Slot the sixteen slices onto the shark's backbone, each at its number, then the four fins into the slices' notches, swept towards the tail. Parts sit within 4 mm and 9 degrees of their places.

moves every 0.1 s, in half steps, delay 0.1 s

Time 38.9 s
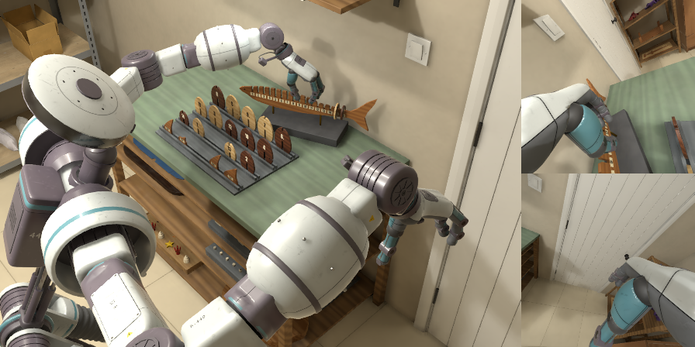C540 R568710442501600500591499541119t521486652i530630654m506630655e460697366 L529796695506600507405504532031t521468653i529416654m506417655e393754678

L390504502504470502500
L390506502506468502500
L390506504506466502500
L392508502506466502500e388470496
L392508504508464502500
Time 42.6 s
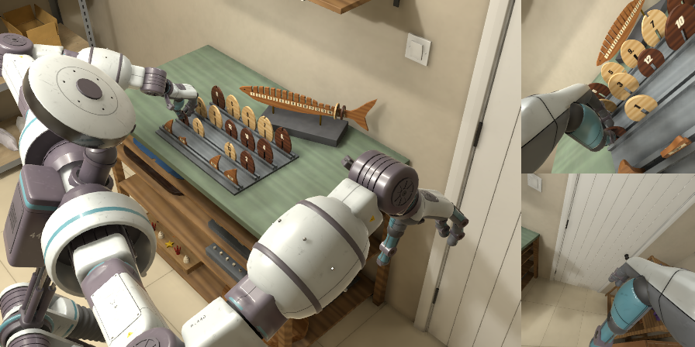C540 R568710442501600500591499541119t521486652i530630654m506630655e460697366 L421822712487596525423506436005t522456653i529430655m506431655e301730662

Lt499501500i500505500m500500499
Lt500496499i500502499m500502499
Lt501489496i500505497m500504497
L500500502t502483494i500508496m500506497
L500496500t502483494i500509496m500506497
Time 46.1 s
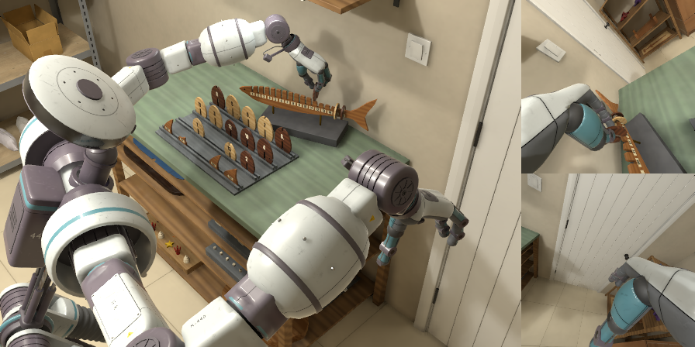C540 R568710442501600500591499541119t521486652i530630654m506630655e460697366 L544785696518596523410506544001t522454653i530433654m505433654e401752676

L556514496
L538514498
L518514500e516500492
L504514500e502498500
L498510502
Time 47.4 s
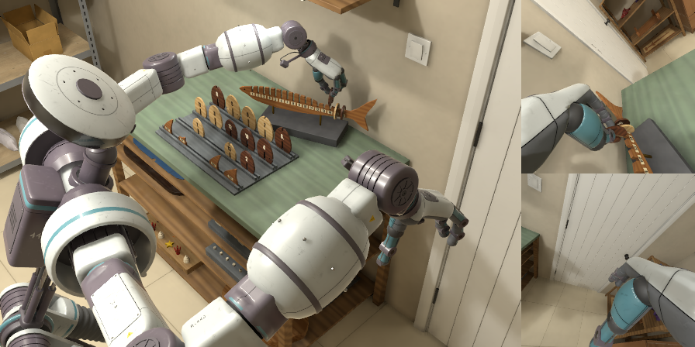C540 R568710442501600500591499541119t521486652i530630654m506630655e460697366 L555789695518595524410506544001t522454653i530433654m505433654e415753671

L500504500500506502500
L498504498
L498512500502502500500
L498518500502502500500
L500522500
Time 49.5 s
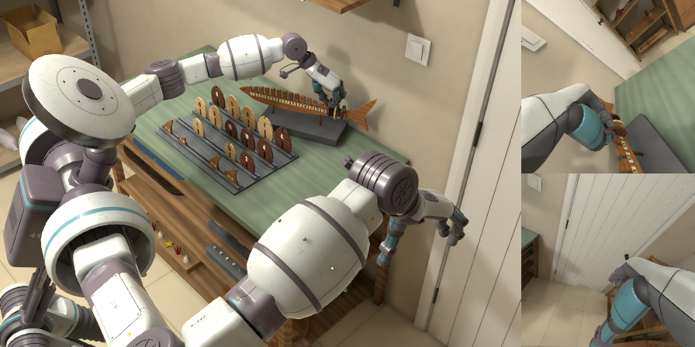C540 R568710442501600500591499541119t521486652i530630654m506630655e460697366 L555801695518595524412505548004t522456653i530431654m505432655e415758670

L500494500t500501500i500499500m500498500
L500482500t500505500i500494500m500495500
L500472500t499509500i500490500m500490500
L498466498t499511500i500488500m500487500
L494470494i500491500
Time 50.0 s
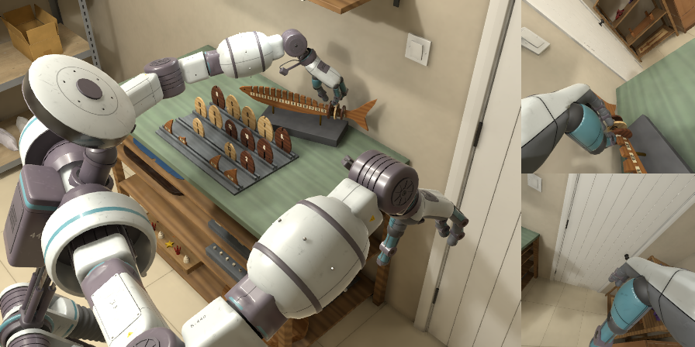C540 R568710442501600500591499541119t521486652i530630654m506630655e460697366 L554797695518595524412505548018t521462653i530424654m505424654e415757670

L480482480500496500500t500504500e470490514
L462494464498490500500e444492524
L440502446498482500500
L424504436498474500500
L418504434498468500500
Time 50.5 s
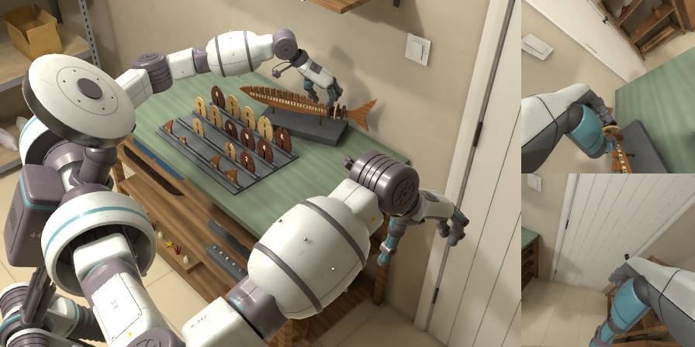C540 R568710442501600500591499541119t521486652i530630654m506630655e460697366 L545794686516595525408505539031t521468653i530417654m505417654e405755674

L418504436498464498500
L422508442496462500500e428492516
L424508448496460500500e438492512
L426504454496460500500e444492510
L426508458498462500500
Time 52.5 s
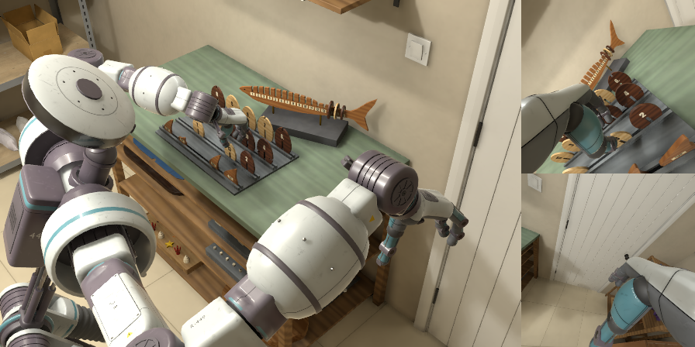C540 R568710442501600500591499541119t521486652i530630654m506630655e460697366 L468813657489597523423507436031t521468653i530417654m505417654e349753680

L500506502
hold
hold
hold
L500504502t500497500i500502500m500504500
L498510504t500496500i500503500m500505500
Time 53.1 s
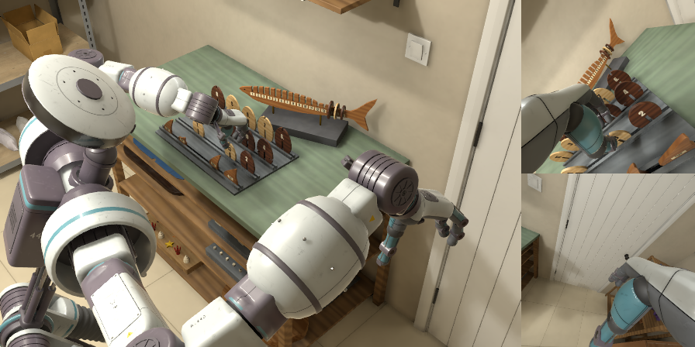C540 R568710442501600500591499541119t521486652i530630654m506630655e460697366 L468814657489597523424506436031t521468653i530417654m505417654e349754680

L496516506498500500500m500505500
L496520508t500497501i500503501m500505500
L496520508t500497501i500503501m500505500
L498518504t500496500i500504500m500505500
L500512502t500494500i500507500m500505500
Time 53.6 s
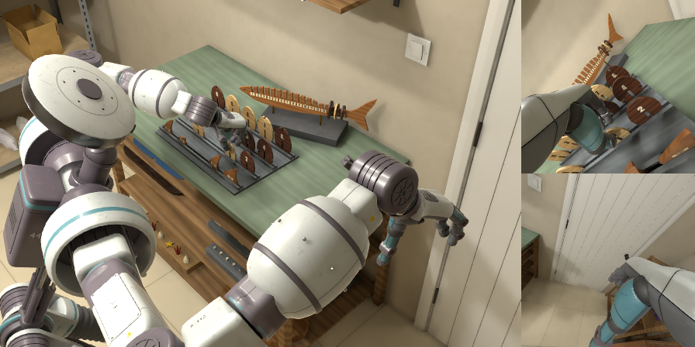C540 R568710442501600500591499541119t521486652i530630654m506630655e460697366 L467818659489597522424506436019t521463654i530421655m505425655e348754680

L500508500t500494500i500506500m500505500
Lt500495500i500506500m500505500
L498502500t500495500i500507500m500505500
Lt500495500i500506500m500505500
Lt500499500m500501500
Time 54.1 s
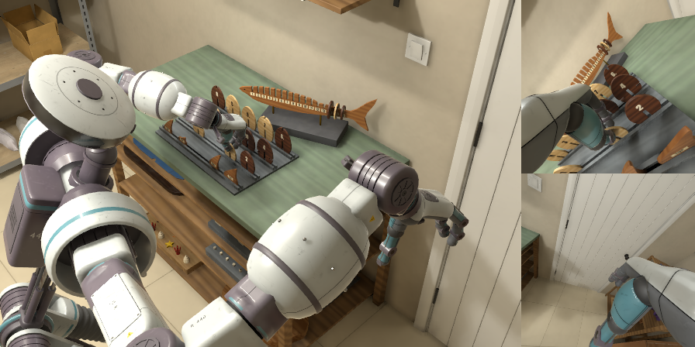C540 R568710442501600500591499541119t521486652i530630654m506630655e460697366 L467820659489597522424506436004t522456654i530431655m505432655e347754680

Lt500493497i500504498m501502498
Lt501487495i500507496m501504497
L500500502t502482494i499509496m501506497
L500496500t502484494i499509496
L500486500
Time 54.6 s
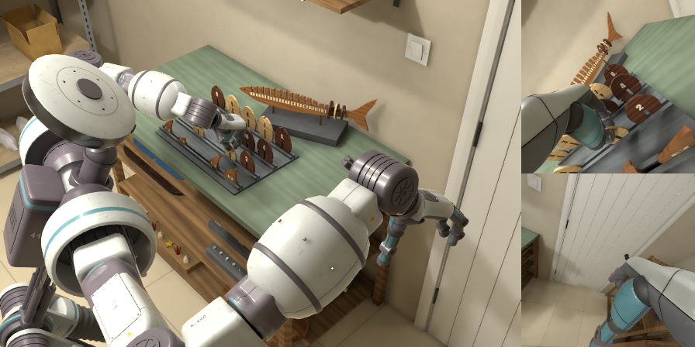C540 R568710442501600500591499541119t521486652i530630654m506630655e460697366 L467820659489597522424506436001t522454653i530432654m506432654e347754680

L502476500t501485495i500510496
L506462498e506486502
L514450496500502500500
L532436496500506500500
L548428498500512500500
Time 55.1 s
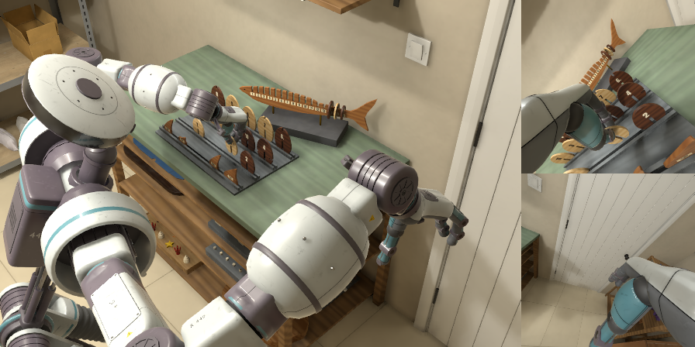C540 R568710442501600500591499541119t521486652i530630654m506630655e460697366 L469811659489597522423506437001t522454653i530433654m506432654e348752680

L566424504500520500500
L578430512500528500500
L582440520500534500500e540488504
L580450526500536500500
L578458532500538500500
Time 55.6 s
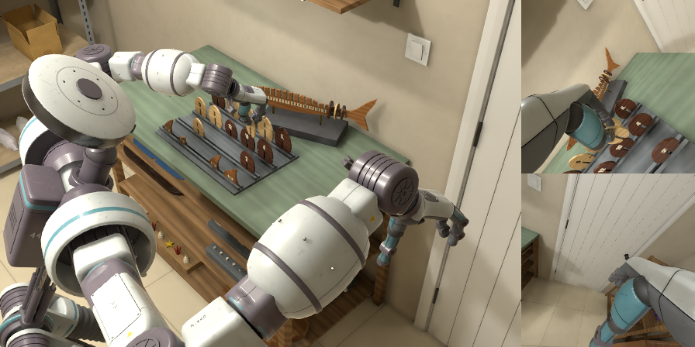C540 R568710442501600500591499541119t521486652i530630654m506630655e460697366 L487793661494597524410505456001t522454653i530433654m506432654e359751681

L576468534500538498500
L574476536500538498500
L572480538500536498500
L572484540500536498500e536494500
L572488542500538498500
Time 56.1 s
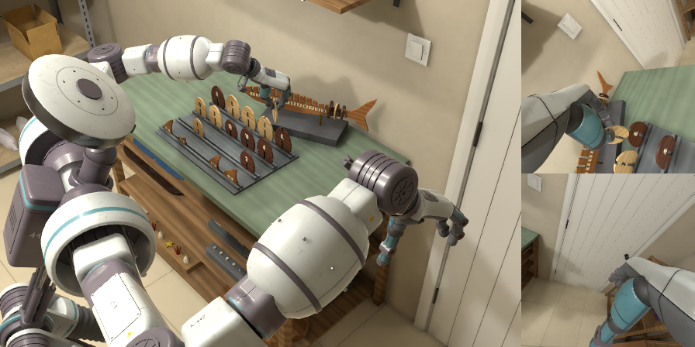C540 R568710442501600500591499541119t521486652i530630654m506630655e460697366 L507785670502597524401505488001t522454653i530433654m506432654e369750681

L572490544502538498500
L574492546502538498500
L578494550500536500500
L582498554500536500500
L584502556500534498500
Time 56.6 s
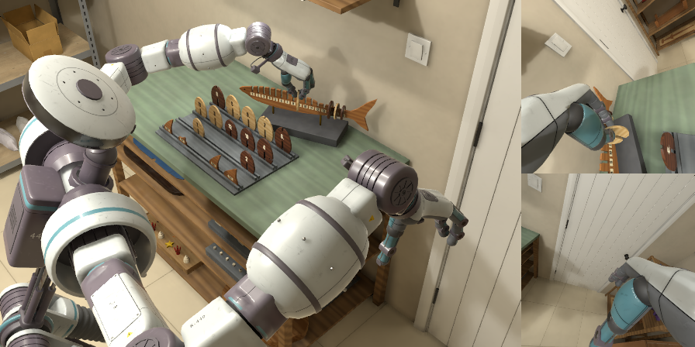C540 R568710442501600500591499541119t521486652i530630654m506630655e460697366 L527782682510597522403505522001t522454653i530433654m506432654e384751680

L582504556502532498500t502485495i499509497m500507497e592502476
L570506550502524500500
L558506540502518500500
L542512530
L530512522502504498500
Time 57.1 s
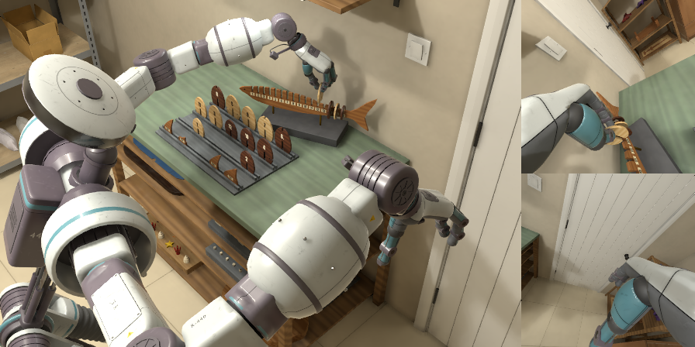C540 R568710442501600500591499541119t521486652i530630654m506630655e460697366 L546784695515597519410506544001t522454653i529432655m506433654e407752674

L514514512
L504514504
L498510502
hold
hold
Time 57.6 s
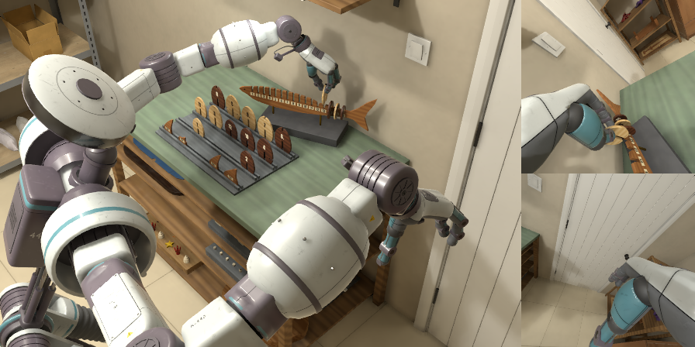C540 R568710442501600500591499541119t521486652i530630654m506630655e460697366 L549787697516597520411506544001t522454653i529432655m506433654e412753672

hold
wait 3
L500500500502502500500
L500502500502504500500
L498502498502506498500
L498504498502506498500
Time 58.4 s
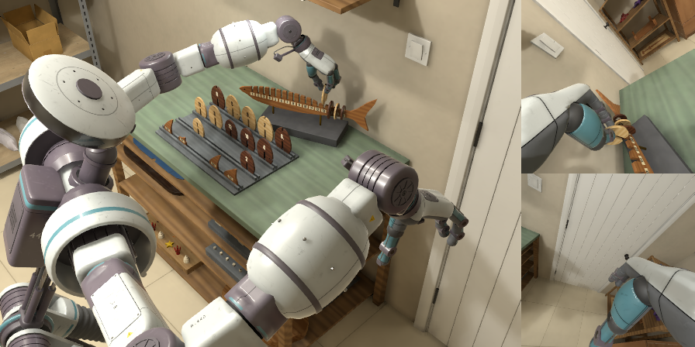C540 R568710442501600500591499541119t521486652i530630654m506630655e460697366 L549787697517596520411506546001t522454653i529432655m506433654e412753672

L498504500
L500506500502504500500
L500514500
L500524500500502500500
L500528500
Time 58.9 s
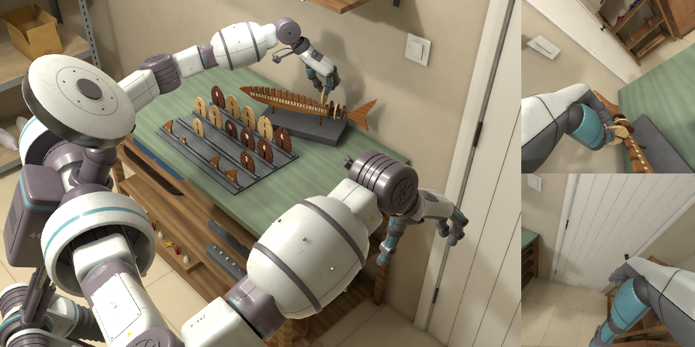C540 R568710442501600500591499541119t521486652i530630654m506630655e460697366 L549789697518596521413505549001t522454653i529432655m506433654e412754672

L500526500
L500522500
L500522500e494504500
L500522500
L500522500
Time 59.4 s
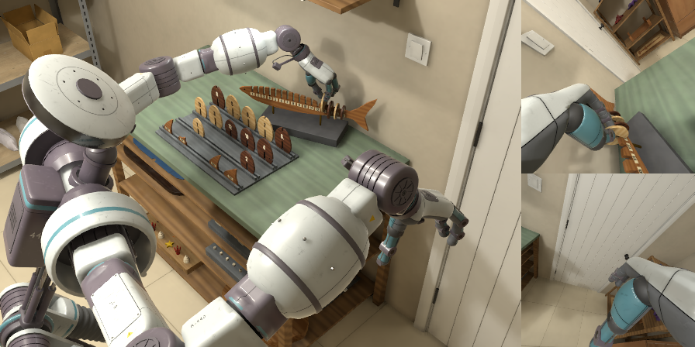C540 R568710442501600500591499541119t521486652i530630654m506630655e460697366 L549796697518596521413506549001t522454653i529432655m506433654e411757672

L500520500
L500514500
L500506500
hold
hold
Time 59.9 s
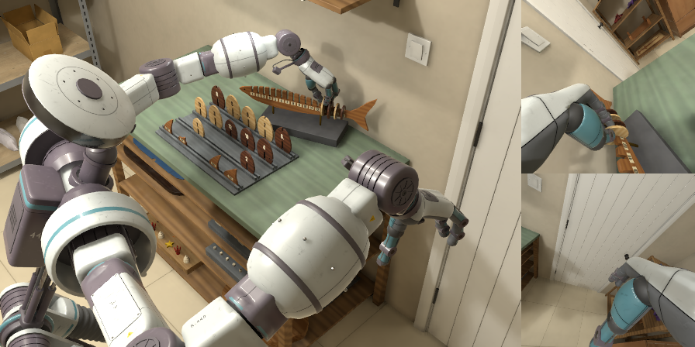C540 R568710442501600500591499541119t521486652i530630654m506630655e460697366 L549800697518596521413506549001t522454653i529432655m506433654e411759672

L500502500t501489497i500507498m500504498
Lt500496499i500502499m500501499
Lt500501500i500499500m500499500
hold
Lt500501500i500499500m500499500
L500496500
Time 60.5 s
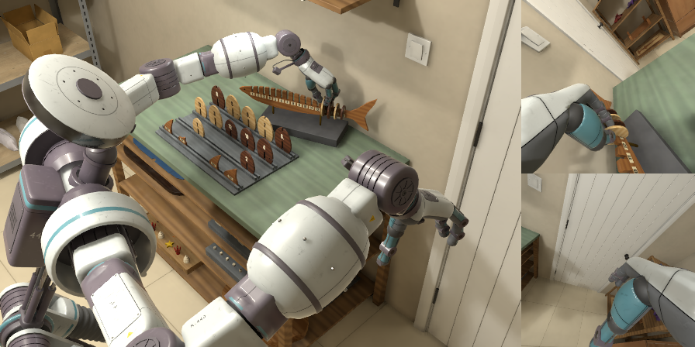C540 R568710442501600500591499541119t521486652i530630654m506630655e460697366 L549800697518596521413506549004t522456653i529430655m506432655e411759671

L500484500t500503500i500497500m500497500
L500470500t500507500i500493500m500492500
L496466498t500510500i500490500m500489500
L490470496t500511500i500489500m500488500
L472480492498494500500t500507500
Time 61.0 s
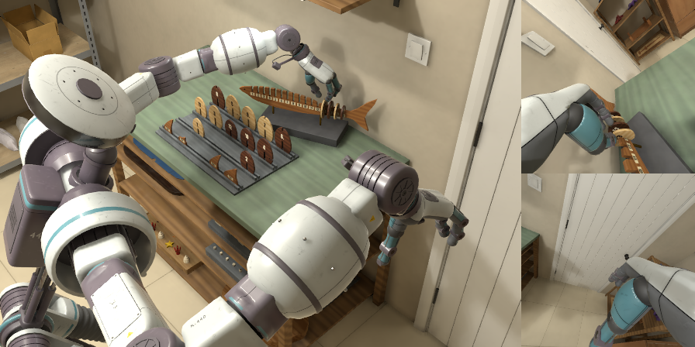C540 R568710442501600500591499541119t521486652i530630654m506630655e460697366 L548794697518596521413506550021t522464653i530422655m506422654e411757672

L450490488496488500500t500502500e434494524
L424500488494478500500e404496532
L410502488492470498500e388496532
L408506490490466498500e388496526
L416506492488464498500e398492518
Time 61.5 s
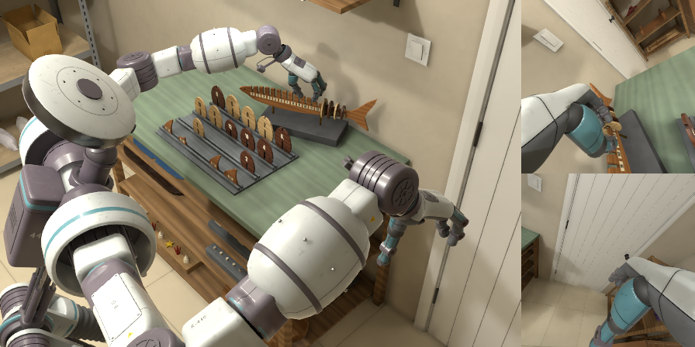C540 R568710442501600500591499541119t521486652i530630654m506630655e460697366 L531793694515597520406508533030t522468653i530417655m506416654e392756678

L424514494488464500500e410492512
L428514496490464500500
L430516496490464500500
L432512498490464498500
L432514500488462498500
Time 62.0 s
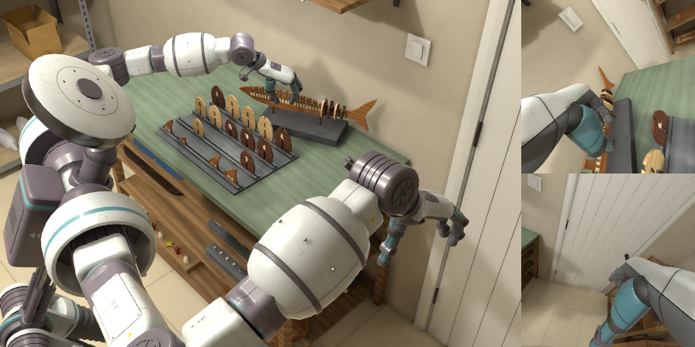C540 R568710442501600500591499541119t521486652i530630654m506630655e460697366 L512796692511598516401511499030t522467653i530417655m506416654e368754681

L432516500488462500500
L432516500490464500500
L432518500490464500500
L428520500490464500500
L424522500490464500500
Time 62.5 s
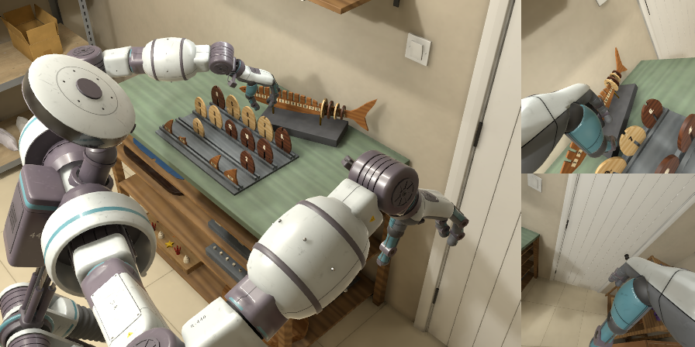C540 R568710442501600500591499541119t521486652i530630654m506630655e460697366 L493800692508599509407510465030t522467653i530417655m506416654e351751680

L420524500490464500500
L418526500490464500500
L420524500492470500500
L428522498494478500500
L444520496496486500500
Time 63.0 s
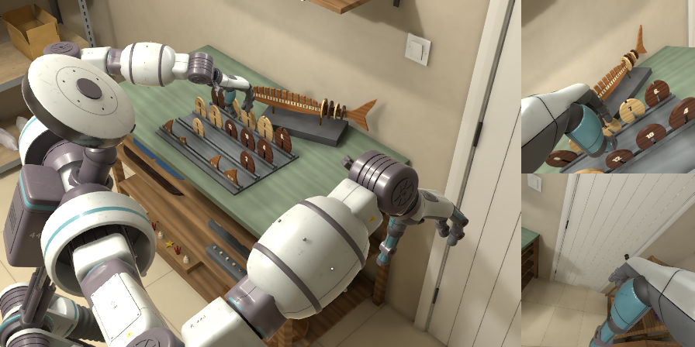C540 R568710442501600500591499541119t521486652i530630654m506630655e460697366 L472807692507600503422507438030t522467653i530417655m506416654e333746677

L460518496
L480518498
L494516500
L500510500
hold
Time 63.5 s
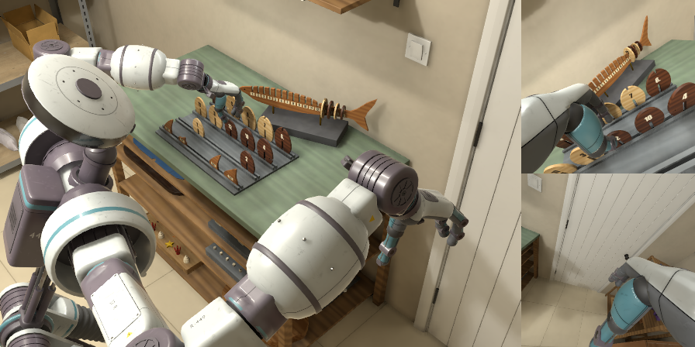C540 R568710442501600500591499541119t521486652i530630654m506630655e460697366 L465811691507600502424506435030t522467653i530417655m506416654e326742675

hold
L500500500
hold
hold
L502504502t500497500i500503500m500502500
L502510502t500494500i500506500m500505500
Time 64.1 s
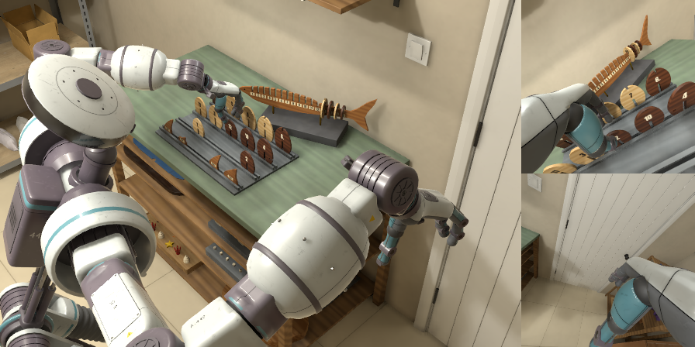C540 R568710442501600500591499541119t521486652i530630654m506630655e460697366 L465811691506600502424506435030t522467653i530417655m506416654e326742675

L502516502
L500520500498498500500t500495500i500506500m500505500
L500520500t500496500i500506500m500505500
L502518500t500496500i500506500m500505500
L502512500t500496500i500506500m500505500
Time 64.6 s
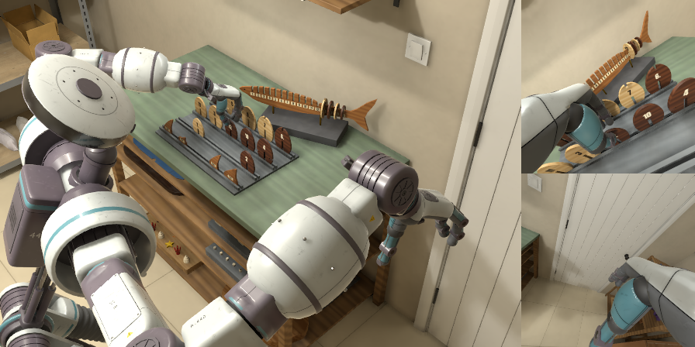C540 R568710442501600500591499541119t521486652i530630654m506630655e460697366 L465815691506600501425506434016t522460653i529425655m506423655e327743675

L500508500t500496500i500506500m500505500
Lt499496500i500507500m500505500
Lt499496500m500505500
Lt499500500i500502499m500505500
Lt500497499i500505498m500501499
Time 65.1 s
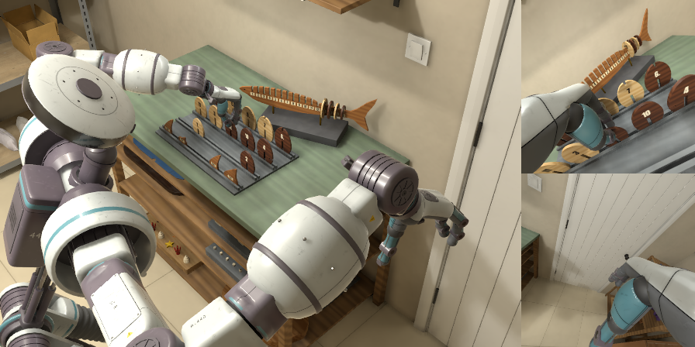C540 R568710442501600500591499541119t521486652i530630654m506630655e460697366 L465817691506600501425506434004t521456654i530432656m506431655e327744676

Lt501490497i500508497m500502498
Lt502483495i500511496m501503498
Lt502482494i499512495
L500496500i499513495m500504498
L500486500
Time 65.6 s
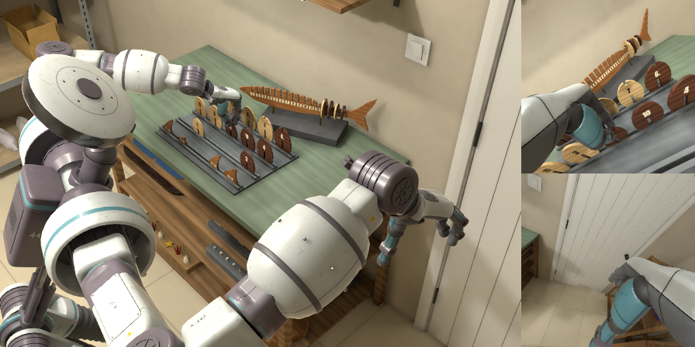C540 R568710442501600500591499541119t521486652i530630654m506630655e460697366 L465817691506600501425506434001t522455653i530434655m506432654e327744676

L502474500
L504460498500502500500
L510444496500506502500
L526424496500514502500
L542412494500522500500
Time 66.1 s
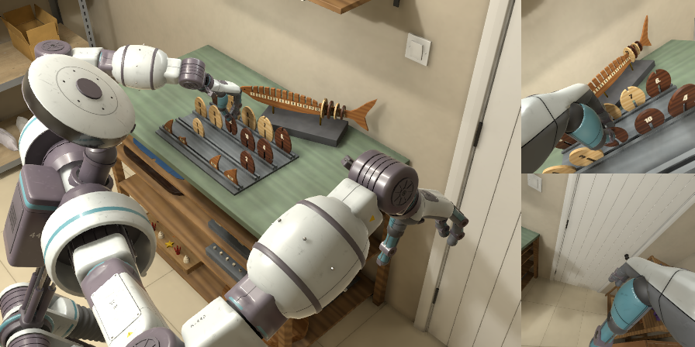C540 R568710442501600500591499541119t521486652i530630654m506630655e460697366 L466809691506600501424505436001t521454653i529434655m505432654e327743676

L556410498500530500500
L566416504500536500500e554506516
L572426512500538500500
L578432516502540500500
L578446518502540500500
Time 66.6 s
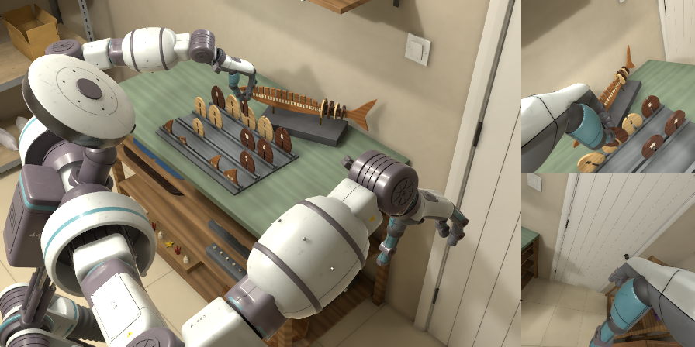C540 R568710442501600500591499541119t521486652i530630654m506630655e460697366 L481787691506600500409505458001t521454653i529434655m505432654e339744679

L576460520500538500500
L578466524500538498500
L580472524502538498500
L584480524502538500500
L588488524502538500500e614508494
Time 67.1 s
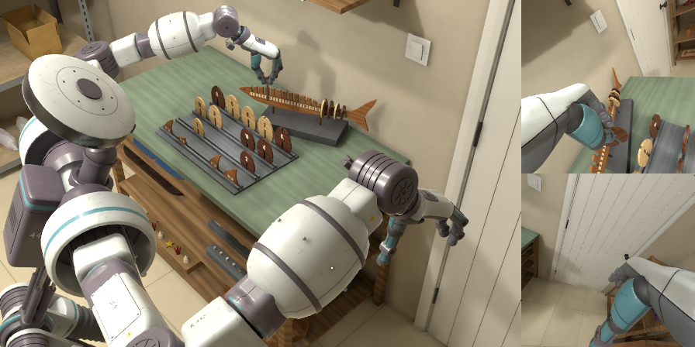C540 R568710442501600500591499541119t521486652i530630654m506630655e460697366 L501776697506600499400506493001t521454653i529434655m505432654e363749682

L594496522502538500500e624502488
L598502520502538500500e634502478
L602512514502538500500e642500468
L602518510502534498500
L590526502504526500500
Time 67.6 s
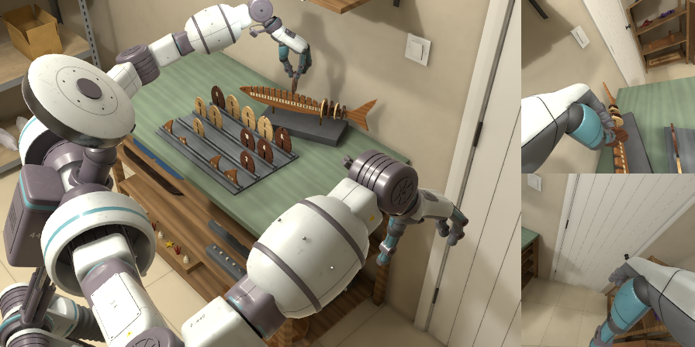C540 R568710442501600500591499541119t521486652i530630654m506630655e460697366 L526775702505600497404506528001t521454653i529434655m505432654e397750677

L576526496504518500500
L554524494502510500500
L534524494502504500500
L514522498
L504518500
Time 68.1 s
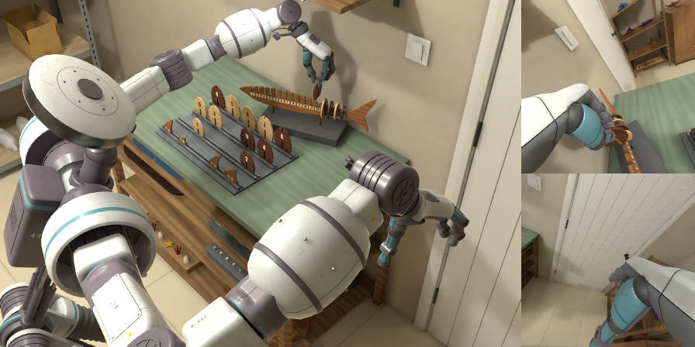C540 R568710442501600500591499541119t521486652i530630654m506630655e460697366 L544782701505600496410506542001t521454653i529434655m505432654e422749667

L500510502
L500504500
L500500500
hold
hold
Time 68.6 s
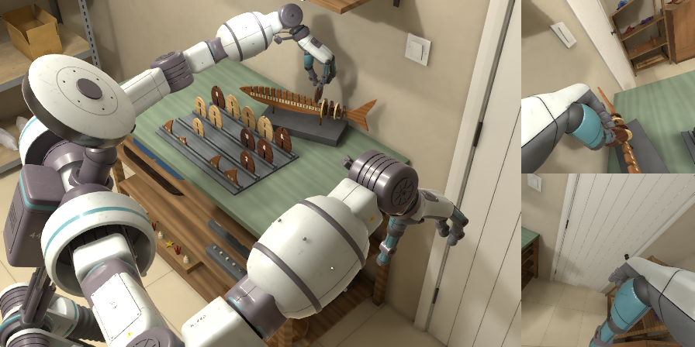C540 R568710442501600500591499541119t521486652i530630654m506630655e460697366 L545784701505600497410506542001t521454653i529434655m505432654e422750667

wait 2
L500502500500498500500
L498504498498496498500
L498510498498496498500
L498514500498496500500
L500520500
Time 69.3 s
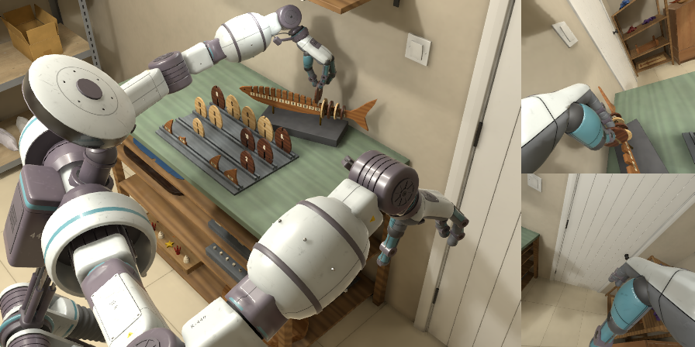C540 R568710442501600500591499541119t521486652i530630654m506630655e460697366 L544785701506600497409507540001t521454653i529434655m505432654e421751668

L500526500
L500526500
L500524500
L500522500
L500522500e496506500
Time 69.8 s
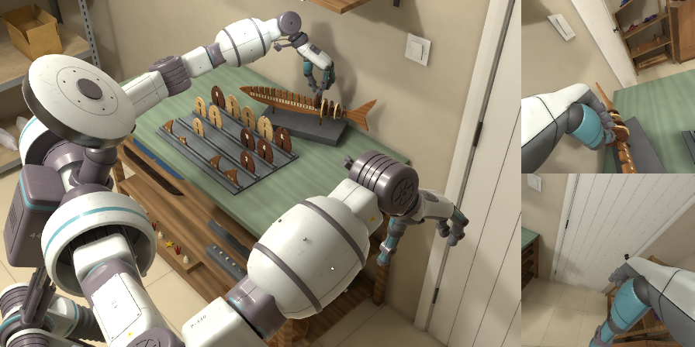C540 R568710442501600500591499541119t521486652i530630654m506630655e460697366 L544791701506600496408507539001t521454653i529434655m505432654e420754668

L500522500e496504502
L500522500
L500520500
L500514500
hold
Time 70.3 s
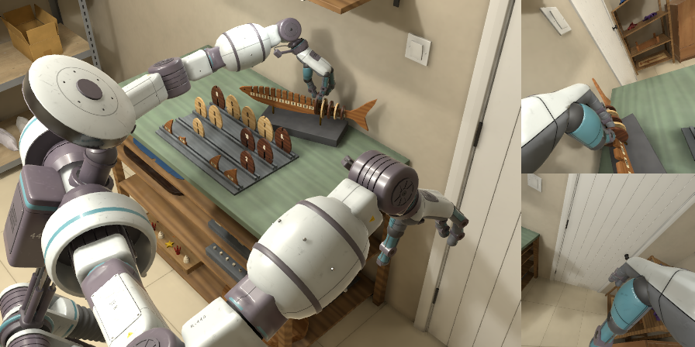C540 R568710442501600500591499541119t521486652i530630654m506630655e460697366 L544797701506600496408507539001t521454653i529434655m505432654e419756668

hold
hold
hold
L500502500t502487496i500509497m501503499
Lt501496499i500503499m500501500
Lt500501500i499500500m500499500
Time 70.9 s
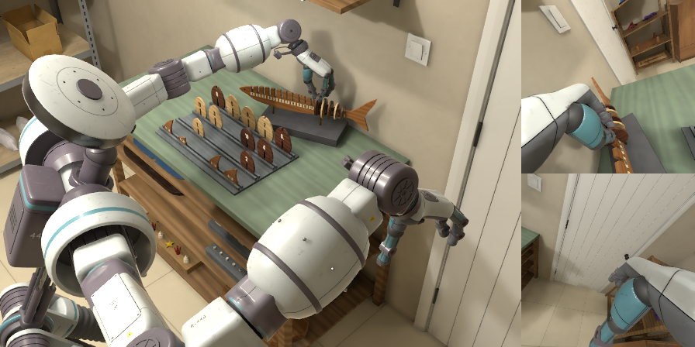C540 R568710442501600500591499541119t521486652i530630654m506630655e460697366 L544798701506600496408507539001t521455653i530434655m506432654e419757668

Li500499500
Lm500499500
L500496500t500500499i500499500m500499500
L500484500t500503500i500497500m500497500
L500472500t500507500i500488500m500493500
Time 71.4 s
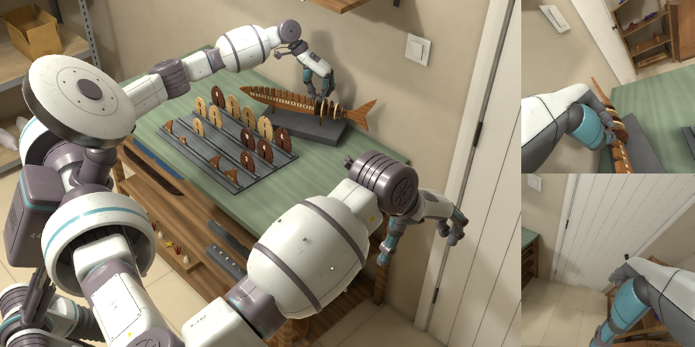C540 R568710442501600500591499541119t521486652i530630654m506630655e460697366 L544798701506600496408507539005t521457653i530432655m505431654e419757668

L498466500t500510500i500487499m500490500
L492470500t500510500i500488499m500489500
L472484504t500506500
L450496508t500502500
L424506516500494500500e410510536
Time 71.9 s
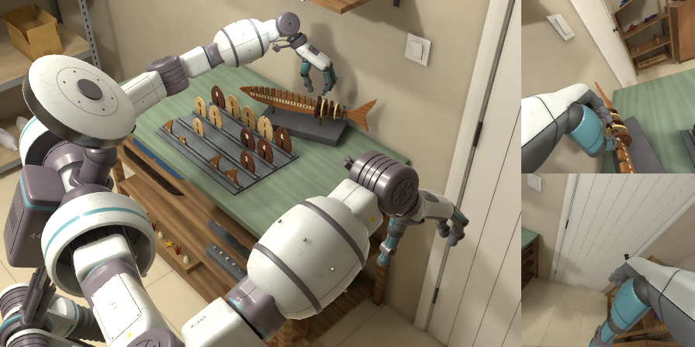C540 R568710442501600500591499541119t521486652i530630654m506630655e460697366 L542791701506600496408507539030t521468653i530417654m505418654e417755669

L406508518500488500500e384512540
L394508520498480500500e366510538
L392512520498474500500e364506532
L394510522498468500500e360496524
L396514522500464500500e368488518
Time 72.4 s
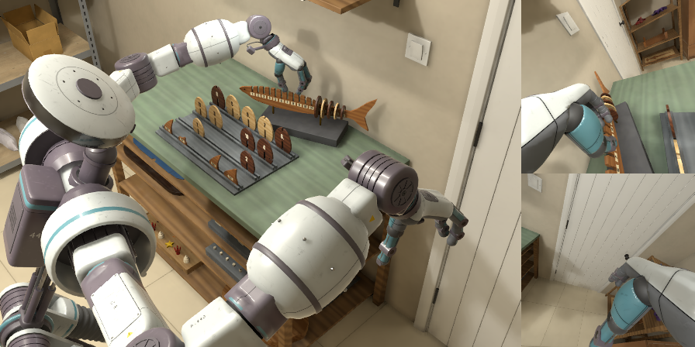C540 R568710442501600500591499541119t521486652i530630654m506630655e460697366 L518793706506600498404506526031t521468653i530417654m505417654e387757679

L400514522500464500500e374482510
L406514522500464500500
L410514522498464500500
L412514520498464500500
L410514522500462500500
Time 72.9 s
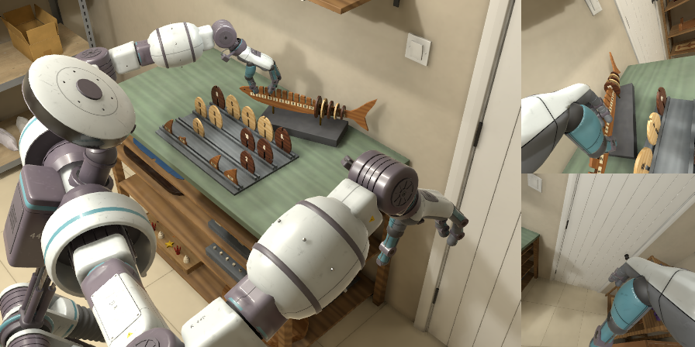C540 R568710442501600500591499541119t521486652i530630654m506630655e460697366 L493797712506600500400506494031t521468653i530417654m505417654e355753681

L410516522500462500500
L410516522500464500500
L408516522500464502500
L404516524500464502500
L400518526500464500500
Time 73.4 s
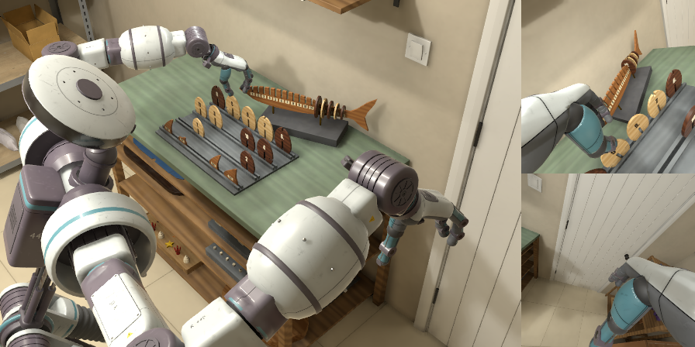C540 R568710442501600500591499541119t521486652i530630654m506630655e460697366 L469801717506600502408506461031t521468653i530417654m505417654e331744677

L398520526500468500500
L402518526500472502500
L416516522500478502500
L430514518500486500500
L448512512500494500500e468480482
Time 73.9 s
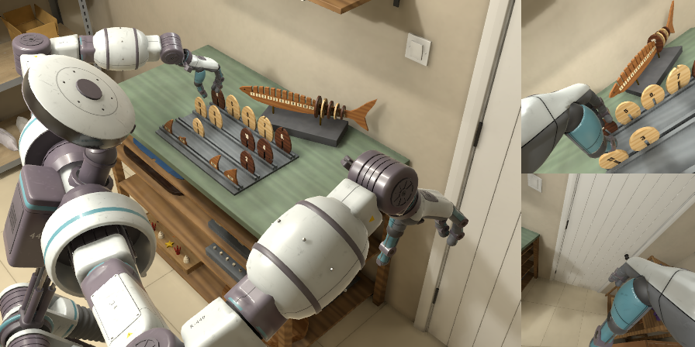C540 R568710442501600500591499541119t521486652i530630654m506630655e460697366 L443805724505600504422506437031t521468653i530417654m505417654e313733669

L462510510e480490488
L480512506e490496494
L492516502500500502500e500500500
L502510500e502504502
hold
